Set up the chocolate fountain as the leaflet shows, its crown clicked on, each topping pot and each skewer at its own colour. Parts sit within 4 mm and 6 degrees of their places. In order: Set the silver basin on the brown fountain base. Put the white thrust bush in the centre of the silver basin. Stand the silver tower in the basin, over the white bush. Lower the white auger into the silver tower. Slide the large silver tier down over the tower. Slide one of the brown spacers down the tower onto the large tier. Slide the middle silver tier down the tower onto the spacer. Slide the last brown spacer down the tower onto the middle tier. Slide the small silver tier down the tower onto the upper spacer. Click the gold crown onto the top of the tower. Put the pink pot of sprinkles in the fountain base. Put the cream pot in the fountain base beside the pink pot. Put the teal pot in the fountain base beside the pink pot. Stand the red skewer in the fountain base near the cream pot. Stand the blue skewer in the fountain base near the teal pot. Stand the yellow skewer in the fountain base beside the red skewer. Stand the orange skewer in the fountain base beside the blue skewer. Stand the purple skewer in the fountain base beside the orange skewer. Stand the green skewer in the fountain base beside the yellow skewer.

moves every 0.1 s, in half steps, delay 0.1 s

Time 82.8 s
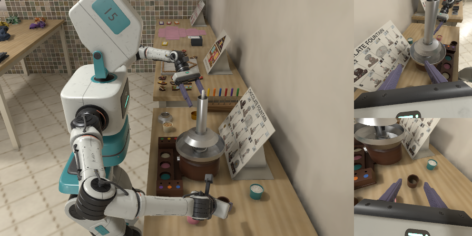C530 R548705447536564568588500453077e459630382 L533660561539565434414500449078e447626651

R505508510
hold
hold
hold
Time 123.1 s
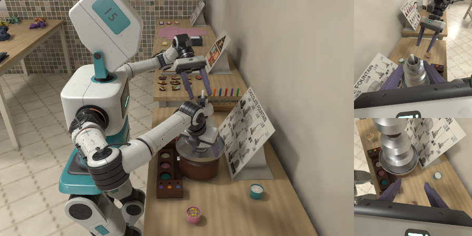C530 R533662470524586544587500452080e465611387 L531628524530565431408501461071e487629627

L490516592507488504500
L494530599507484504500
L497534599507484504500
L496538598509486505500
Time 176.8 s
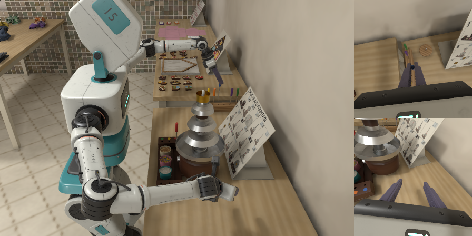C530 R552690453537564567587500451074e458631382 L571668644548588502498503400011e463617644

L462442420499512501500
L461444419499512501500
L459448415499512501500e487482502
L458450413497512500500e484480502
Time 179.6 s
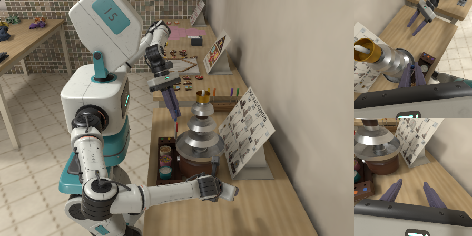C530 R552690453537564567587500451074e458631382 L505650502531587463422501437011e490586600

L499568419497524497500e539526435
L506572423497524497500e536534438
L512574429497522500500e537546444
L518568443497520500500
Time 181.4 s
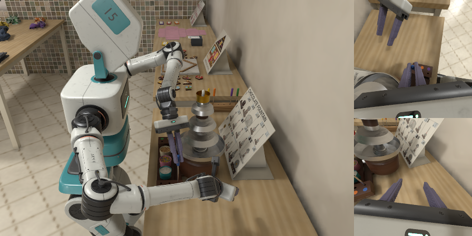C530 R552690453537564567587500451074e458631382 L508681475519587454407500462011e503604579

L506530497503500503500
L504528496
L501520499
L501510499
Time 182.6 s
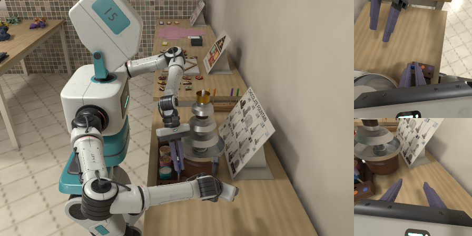C530 R552690453537564567587500451074e458631382 L509688475517588456407499462021e504608577

hold
L500500500
L500498500
L499484504
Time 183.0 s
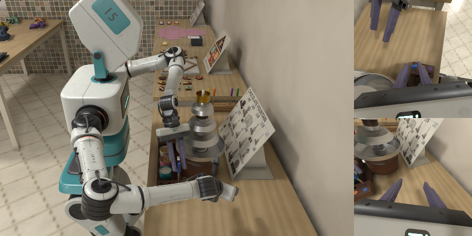C530 R552690453537564567587500451074e458631382 L509688475517588455407499462030e504608577

L496466510
L492444517e488466522
L491426524501498501506e482456530
L490416534501494501500e477452536
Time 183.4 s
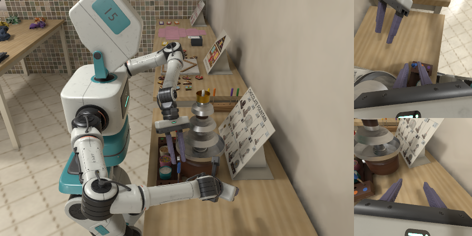C530 R552690453537564567587500451074e458631382 L508676479517588455408499462030e502601582

L487414546503490503500
L485422563503488503500
L484434575504488501500
L487448590504488501500
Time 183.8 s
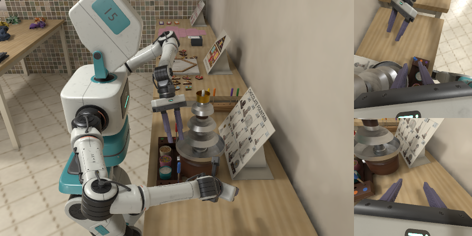C530 R552690453537564567587500451074e458631382 L505659492520589458411499454036e495592595

L490462598503486503500
L496476603503486503500
L502486606504486501500e450508588
L510492606504488501500e446516586
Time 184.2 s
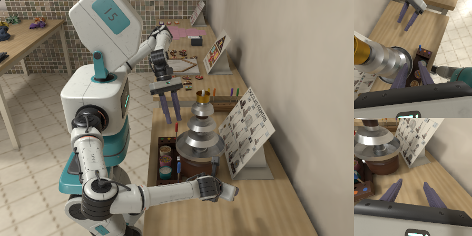C530 R552690453537564567587500451074e458631382 L504652514524589462417499445036e485592615

L516498606504488504500e447528582
L526502607504486504500e447534574
L534504604504486501500
L540506601504486501500
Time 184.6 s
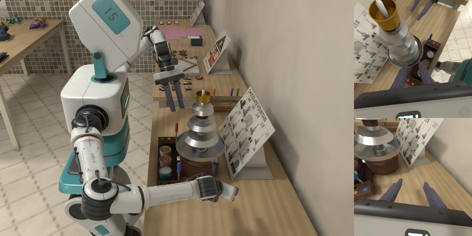C530 R552690453537564567587500451074e458631382 L510652537526590466422499437036e473600633

L543508601506486503500
L547510599506486503500
L549510596504486501500
L549512596503486503500e463522525
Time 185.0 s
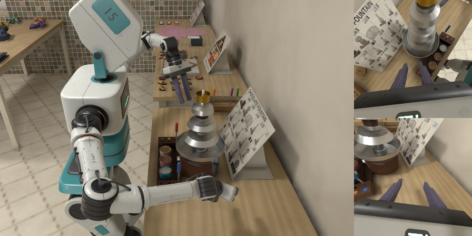C530 R552690453537564567587500451074e458631382 L520654559528592471429499429036e464608642

L547512596503486503500
L547512596504486501500
L547514596504486501500
L544514596504486501500
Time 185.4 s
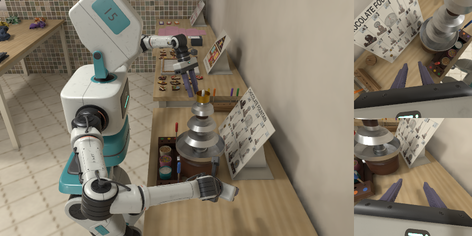C530 R552690453537564567587500451074e458631382 L531656581529593475437499423036e457613646

L541514596504486501500
L540516598504486501500
L535516599503486503500
L531518601501484501500
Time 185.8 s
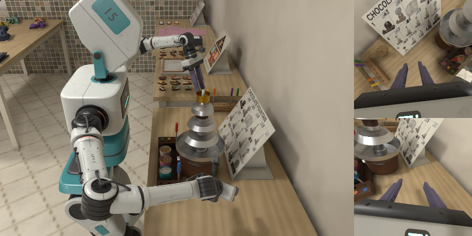C530 R552690453537564567587500451074e458631382 L539660603529594480445499416036e455617648

L530518600503486500500e492502503
L528518601504486501500
L528516601504486501500
L526520601503486503500
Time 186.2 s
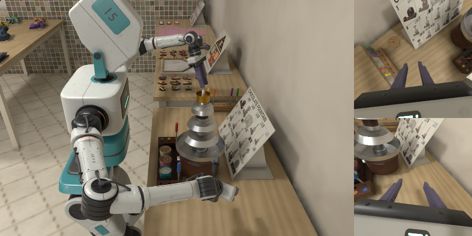C530 R552690453537564567587500451074e458631382 L546664625530594485454500411036e454617648

L523522601503484503500
L523524601504486501500
L521526597503486500500
L519532579501488501500
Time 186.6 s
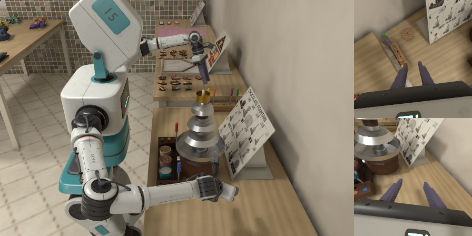C530 R552690453537564567587500451074e458631382 L551670648529595489465500406036e458618647

L517540555503492500500
L513542526503494500500
L510536507
L506522500
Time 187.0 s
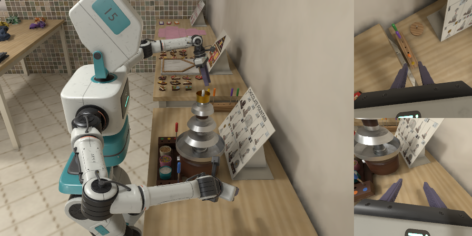C530 R552690453537564567587500451074e458631382 L554678655529595491469500405036e461621645

hold
hold
hold
hold
L504516498
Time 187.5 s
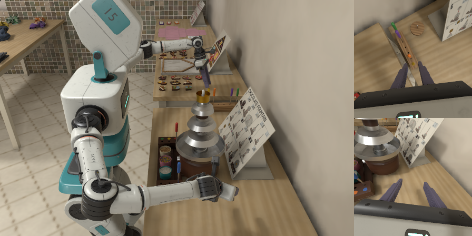C530 R552690453537564567587500451074e458631382 L554679655529595491469501405036e461621646

L507534498e507504498
L508544497e508502497
L508544497e508506497
L507534498e507510498
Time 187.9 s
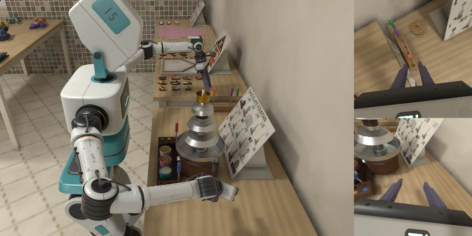C530 R552690453537564567587500451074e458631382 L556687655529595491469501405036e463622645

L504524498
L501512499
hold
hold
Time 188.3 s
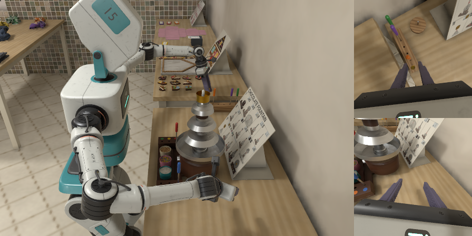C530 R552690453537564567587500451074e458631382 L556691655529595491469501405036e463623645

L500500500500500500463
hold
hold
hold
hold
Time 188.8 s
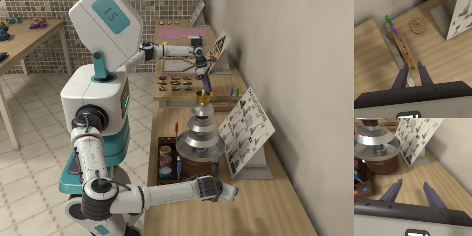C530 R552690453537564567587500451074e458631382 L556691655529595491469501405012e463623645

hold
hold
hold
L500484500
L501468499
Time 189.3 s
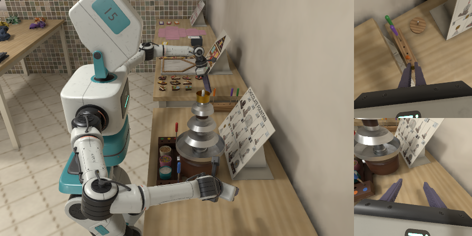C530 R552690453537564567587500451074e458631382 L556690655529595491469501405011e463623645

L501454499
L501444496500502500500
L489440479500510500500
L476440458500518500500
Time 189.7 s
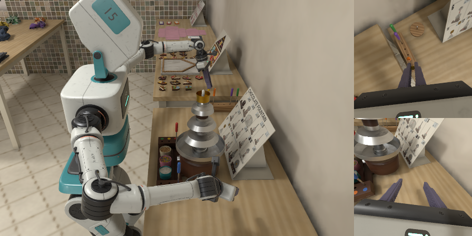C530 R552690453537564567587500451074e458631382 L556678652529595490465501406011e463619645

L464448436500522500500
L454460421497526500500
L449472414497528500500
L448480410497528500500
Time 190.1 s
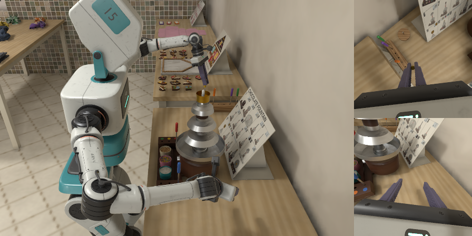C530 R552690453537564567587500451074e458631382 L546669636528595485448501414011e454619648

L446484408499528501500
L446490408499530501500
L448494407497530500500
L448498407496530502500
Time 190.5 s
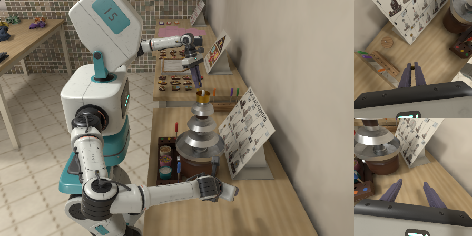C530 R552690453537564567587500451074e458631382 L534666616524595479431502428011e448621650

L448504407497530503500
L448508407499530501500e494494500
L449510405497530500500
L451512407496530502500
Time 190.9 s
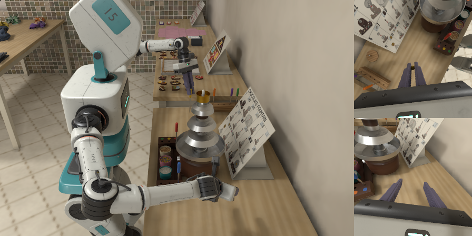C530 R552690453537564567587500451074e458631382 L523667595519595474416502445011e447620650

L449516408496530502500
L449514408497532500500
L448514407497532500500
L449516408497532500500
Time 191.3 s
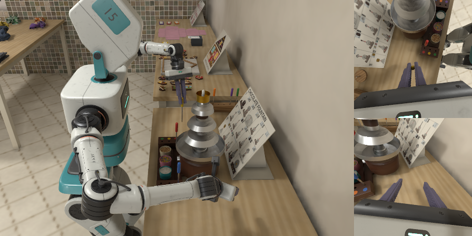C530 R552690453537564567587500451074e458631382 L511671575512594469406501467011e451619649

L449516408497532500500e539480485
L449516411499532501500
L455518422499528501500
L463518437496524502500
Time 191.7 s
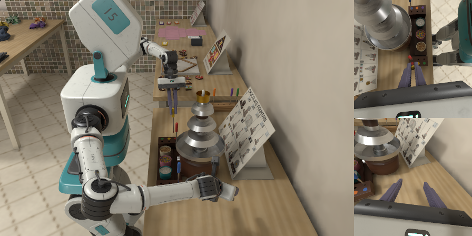C530 R552690453537564567587500451074e458631382 L500675556504594467401500490011e462615644

L478512462497514500500
L491506483499506499500
hold
L500502500499500501500
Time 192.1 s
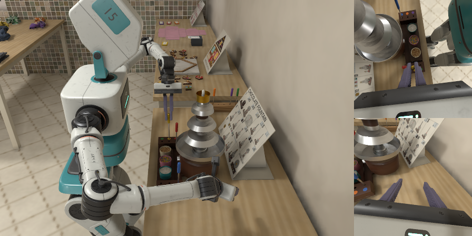C530 R552690453537564567587500451074e458631382 L496676550502594466400501497011e465615643

hold
hold
hold
L500508500501500499500
